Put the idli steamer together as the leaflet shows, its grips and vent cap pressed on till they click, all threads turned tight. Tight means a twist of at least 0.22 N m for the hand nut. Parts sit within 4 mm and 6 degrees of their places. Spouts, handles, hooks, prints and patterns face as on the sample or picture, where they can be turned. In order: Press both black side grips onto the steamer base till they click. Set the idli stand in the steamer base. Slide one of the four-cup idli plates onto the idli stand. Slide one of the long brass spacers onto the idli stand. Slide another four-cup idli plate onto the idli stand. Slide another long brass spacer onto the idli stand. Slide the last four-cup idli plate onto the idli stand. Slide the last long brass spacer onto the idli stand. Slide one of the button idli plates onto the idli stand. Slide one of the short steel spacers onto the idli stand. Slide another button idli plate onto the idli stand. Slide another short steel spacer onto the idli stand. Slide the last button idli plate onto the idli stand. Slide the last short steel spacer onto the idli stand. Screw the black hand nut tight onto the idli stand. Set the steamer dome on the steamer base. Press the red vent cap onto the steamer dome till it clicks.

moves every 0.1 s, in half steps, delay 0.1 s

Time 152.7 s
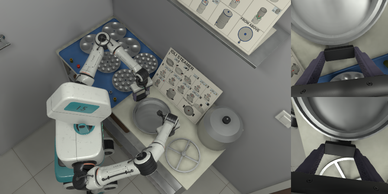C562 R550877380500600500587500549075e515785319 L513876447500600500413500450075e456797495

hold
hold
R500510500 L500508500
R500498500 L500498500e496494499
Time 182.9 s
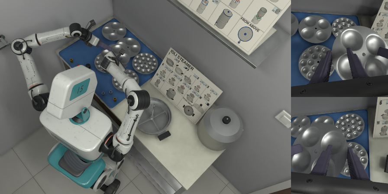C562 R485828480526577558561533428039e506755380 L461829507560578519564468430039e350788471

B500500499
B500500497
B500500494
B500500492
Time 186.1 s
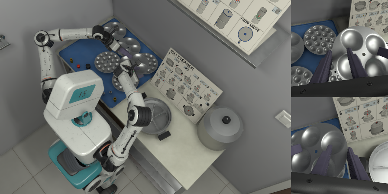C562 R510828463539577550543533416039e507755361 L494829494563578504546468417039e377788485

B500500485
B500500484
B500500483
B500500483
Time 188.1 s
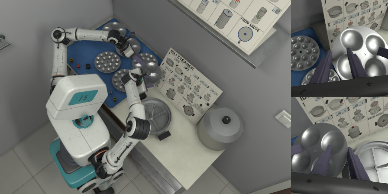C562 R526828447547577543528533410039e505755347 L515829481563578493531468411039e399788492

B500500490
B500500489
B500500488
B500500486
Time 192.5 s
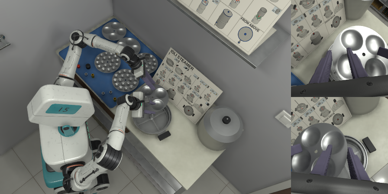C562 R523828403558577525497533406039e471755315 L524829438557578473500467405039e418788487

B446500500
B454500500
B465500500
B479500500
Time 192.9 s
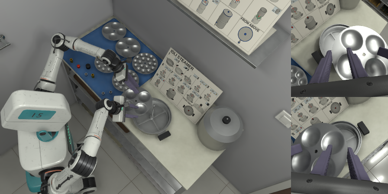C562 R504828397558577525497533406039e454755310 L504828433557578473500468405039e401788482

B492500500
hold
hold
hold
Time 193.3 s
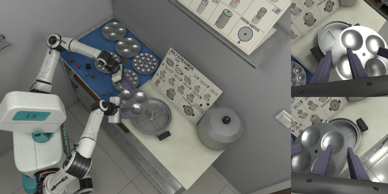C562 R501828397558577525497533406039e448755309 L502829432557578473500467405039e395788481

hold
hold
R500498513 L505496485
R519500513 L524498485496504499500
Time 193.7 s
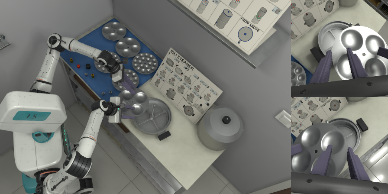C562 R501828397558577525497533406039e449755309 L502829432557578473500467405039e395788481

R542502514504498499500 L549500486
R561502513 L566500486496504499500
R567502513502500501500 L572500486496506499500
R568502511 L575500484
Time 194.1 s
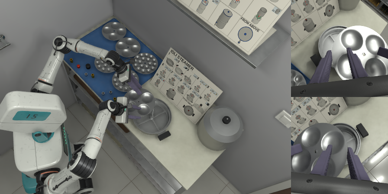C562 R511829397559577524496533406039e452758309 L513829432557578472498468405039e403788478

R567504513504500499500 L576500485496504499500
R565502513 L572498486496504499500
R559502513503498499500 L564500485496506499500
R540504513503498499500 L545502483
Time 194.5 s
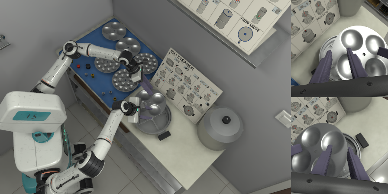C562 R526830397559578523494533406039e459765312 L528830432555578471497467406038e417789470

R522508511 L528506484
R506510513 L511506485
R498514512 L503510484
R496518513 L501514485
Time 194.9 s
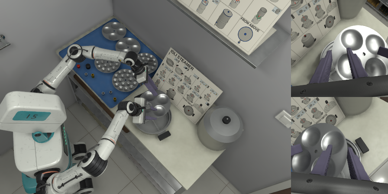C562 R531832397559577523493533406039e462768313 L533832432555578471496468406039e423791466

R496518513 L501514485
R496514511 L501512484
R496512511 L499508483
R496510511 L499508485
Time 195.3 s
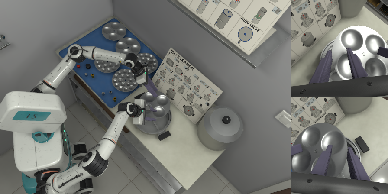C562 R531835397559577523493533406039e463769314 L534836433556578471496468405039e423792467

R494508511 L499506485
R496504513 L501502485
hold
hold
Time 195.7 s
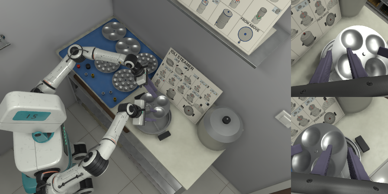C562 R532837397559577523493533406039e463769314 L534837433556578471496468406038e423793468

hold
R494524511 L499520483e499502502
R494548511 L499546483
R496564513 L501562485
R496570513e520530509 L501568485
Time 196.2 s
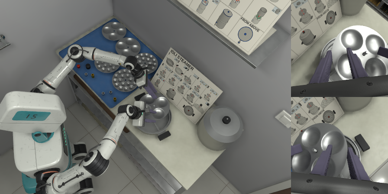C562 R531844397559577523494533406039e464771315 L534844432556578471496468405038e423796469

R496572511e528538505 L499570485
R496572511504498501500e530544504 L499570485
R496572511e530548504 L499570485
R496572513e528552503 L501570485
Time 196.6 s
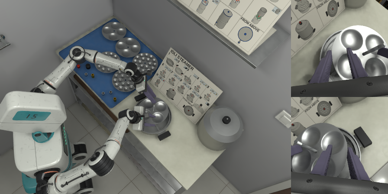C562 R532858397559577523493533406039e469778316 L534858432556578471496468406039e423800470

R494566511e523544506 L501564485
R494558511 L499554485
R494542513 L499540485
R494528511e510524501 L499526485
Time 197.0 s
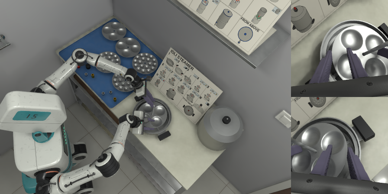C562 R531873397559577523493533406039e474787317 L534873433556578471496467406038e425806471

R496512505e511520491 L501512492
R496502501e509512484 L501500496
R495496496e505502485 L501494503
R498494493e502498486 L500492506
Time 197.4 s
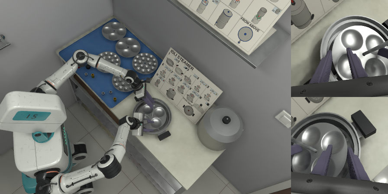C562 R531876397559577524494534406038e476790315 L534876433556578470495467406038e425808471

R501492492 L501492509
R501490492 L502490507
R499492496 L500492506
L500494506
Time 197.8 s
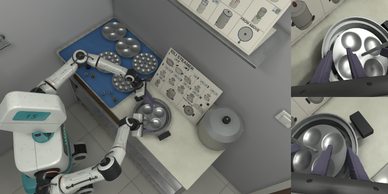C562 R531875395559577525494534406038e476790313 L534875433555577469494466406037e425809471

hold
hold
R499476496 L501476509
R500452487 L502452513
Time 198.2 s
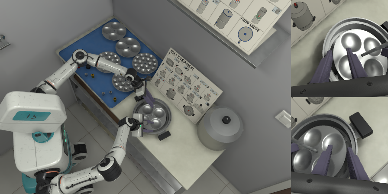C562 R531874395559577525494534406038e476789313 L534874434555577469494466406037e424809472

R495438477 L498438512
R493440468 L498442506500498500494
R492456466496494499500 L501460504502494501500
R493474464492488498500 L499482504506490500500
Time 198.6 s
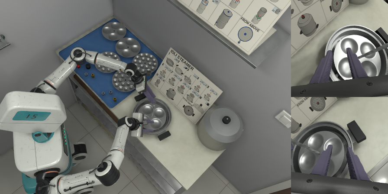C562 R530861390559577525495534406038e474781303 L534861436556577470496466406038e423803472

R488482448490482499500e489476444 L496496499510486501500
R481484429488478498500e485474424 L494500494511480504500e504456480
R477482415489476496500e482480408 L492500491513478504500e509450473
R477480410487476496500e476486400 L492500491513478504500
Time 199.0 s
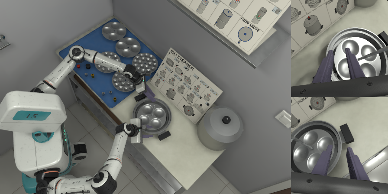C562 R527857379557578527507528404038e472778293 L533861436557580480506472404032e423797470

R475480408486474498500 L492502493513476504500
R475480408486474498500e473520388 L490502492513476504500e514468469
R476480406486474498500e468528391 L490500492514476502500e516480471
R476482406484474497500e457530398 L490502492514476502500e519484468
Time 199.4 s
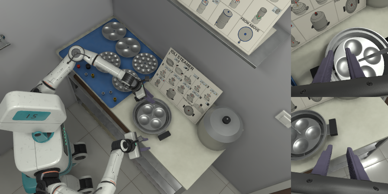C562 R521853359554578531527518405038e466778269 L531861435557582499524482404032e425788463

R475480408484474497500e457546400 L490502492513476504500e521488467
R475480408486476498500 L490500492513476504500e523494468
R478484411486478498500 L492498493511478504500e523494468
R481484422488478498500 L492498493512482502500
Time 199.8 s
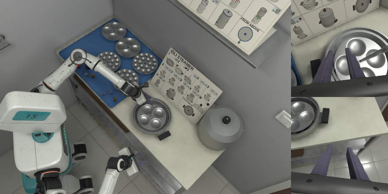C562 R515848336550580533548506412038e453789242 L529861433553583520543494410032e431785455

R485488443490484499500 L493500496508486501500
R491494461492490499500 L495502496506490502500
R495496482
hold
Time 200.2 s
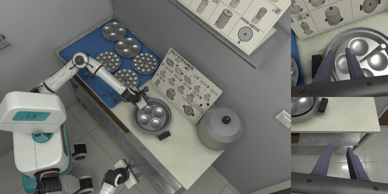C562 R512846325547582533557500418038e447795235 L527860432550582529551500414032e433784450

R500500500500500500500
hold
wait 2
R502500501
hold
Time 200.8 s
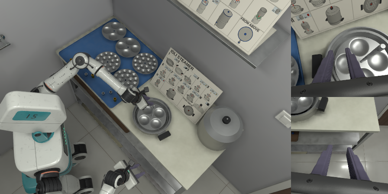C562 R512845324547582533557500418038e447795235 L527861432549582530552500414032e433784450

hold
hold
B501500502
B501500509
B500500518
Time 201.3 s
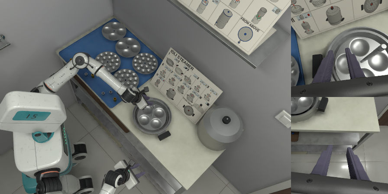C562 R512845325547582533558500418038e447795235 L527861432549582530552500415032e433784450

R500500500 B500500528
L499498502 B500500537
R501500503 B500500545
L499500502 B500500553
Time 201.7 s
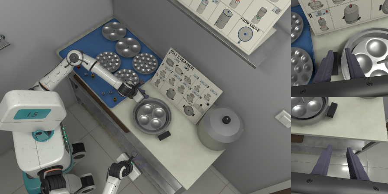C562 R515845340543582538567500426038e461795244 L517860449545582535561500421032e421784456

B500500560
L499500502 B500500565
L499500502 B500500570
L499500502500498500500 B500500574
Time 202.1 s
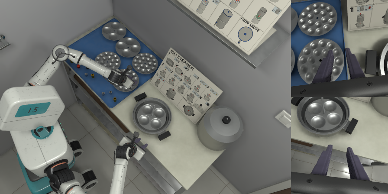C562 R515845364536582545578500438038e475795257 L498860472539582543574500433032e405784461

R499500502 B500500577
B500500579
B500500579
B500500578
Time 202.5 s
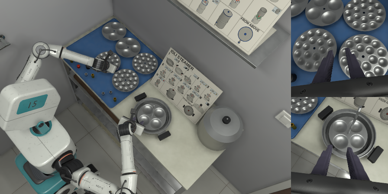C562 R506845400522582553592500461038e499795290 L461860499526582552590500456032e372784464

L499500498 B500500577
B500500574
B500500569
B500500564
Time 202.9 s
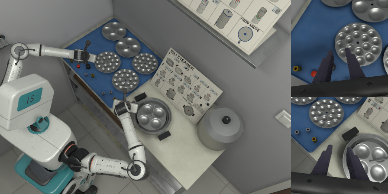C562 R491845428510582556599500483038e510795319 L425861514513582556597500477032e346784459

B500500558
B500500550
R502500499 L502500499 B500500542
B500500534
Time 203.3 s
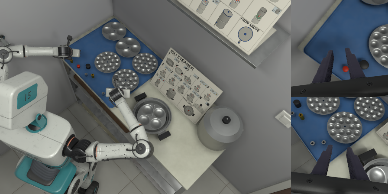C562 R479845444501582557600500498038e513795336 L401861519505582557600500492032e332784454

L502500499 B500500526
B500500517
R501500498 L504500501500502500500
hold
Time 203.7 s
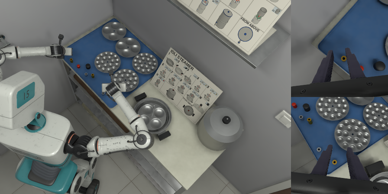C562 R472845450497582557600500505038e514795347 L389861520501582558600500499032e324784450

hold
hold
hold
R503500497 L506526499
R507500494500502500500 L512550499500502500500
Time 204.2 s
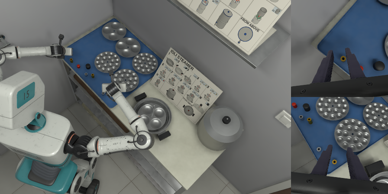C562 R473845450497582557600500505038e514795347 L390861520501582558600500498032e324784450

R507500494 L512554499
R505500495500502500500 L508540500500502500500
L504522499e498520509
Le495512505
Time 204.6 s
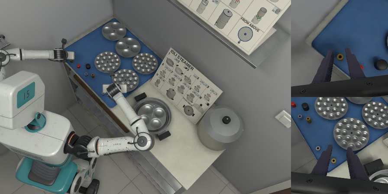C562 R474845448498582557600500504038e514796346 L392871520502582557600500496032e327790453

hold
hold
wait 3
R500498498
hold
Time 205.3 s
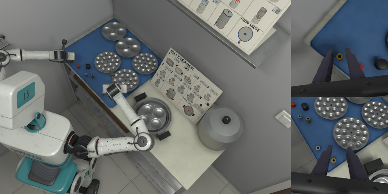C562 R474845448498582557600500503038e514796346 L392872520502582557600500496032e326790453

R500500500
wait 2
L497516503500496500500
L495534505500494500500
L499542504e505530511
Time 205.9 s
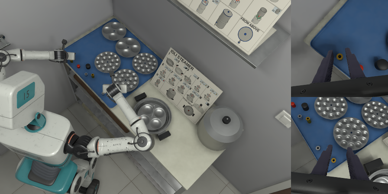C562 R474845448498582557600500503038e514796346 L392874520501582557600500498032e328792454

L500542502e499536513
L498532500e498528509
L500522500
L500510500
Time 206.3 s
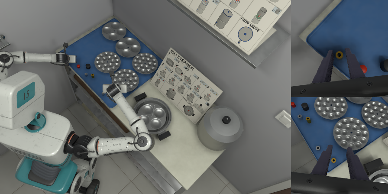C562 R474845448498582557600500503038e514796346 L392881521500582557600500499032e327797455

L500504500
hold
L500500500500500500468
hold
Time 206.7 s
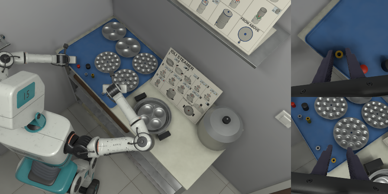C562 R474845448498582557600500503038e514796346 L392883521501582558600500499032e328798456

hold
hold
hold
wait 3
L500476500
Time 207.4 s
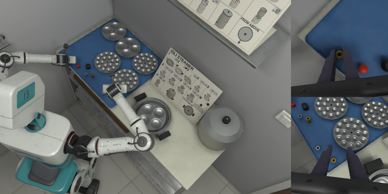C562 R474845448498582557600500503038e514796346 L392883521501582558600500499018e328798456

L500452500
L500448500
L501462498
L500478500
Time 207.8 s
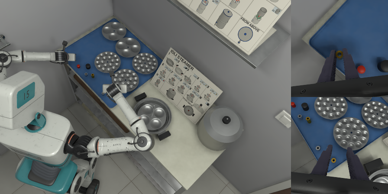C562 R474845448498582557600500503038e514796346 L392874521501582557600500499018e326794454

hold
hold
hold
B500500497
B500500488
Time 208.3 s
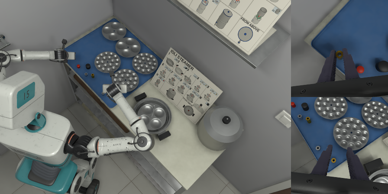C562 R474845448498582557600500503038e514796346 L392872521501582558600500499018e326793454

B500500476
R501500498 L504500499 B500500463
B500500452
B500500443
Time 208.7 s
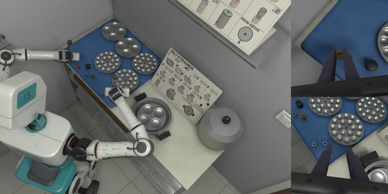C562 R482845439503582557600500495038e513797331 L407872519506582557600500490018e338794459

R502500499 B500500436
L502500499 B500500430
R501500497 B500500427
L502498499 B500500426
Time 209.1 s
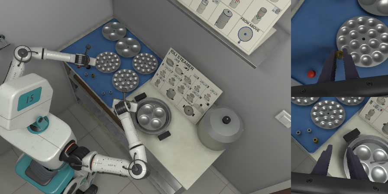C562 R498845416515582556597500474038e505797302 L441872510517582555595500470018e362794466

L500498500 B500500427
B500500430
B500500436
B500500444
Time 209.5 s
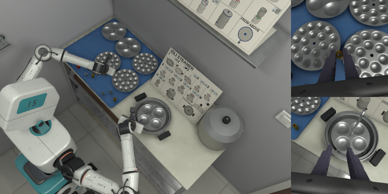C562 R509845391525582552590500456038e495797282 L471872494527582550588500452018e381794467

L499500501 B500500453
R500500503 B500500464
L499500502 B500500476
B500500489
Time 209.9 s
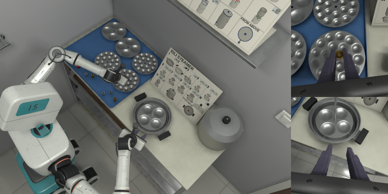C562 R513845372533582547582500443038e484797265 L491872479535582546580500439018e398794465

R500500503 L498500503
hold
hold
hold
